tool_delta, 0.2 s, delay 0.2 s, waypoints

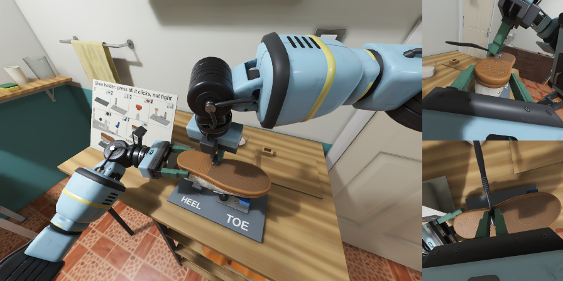R 15 287 285, 7 96 26, 92 3 -38, 12. L -66 325 294, 99 1 -14, -14 2 -99, 76. Base. Camera 466, 0 64 77, 100 0 0

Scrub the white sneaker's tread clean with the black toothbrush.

R500500500501500500488 L500500500500500500490 B500500500
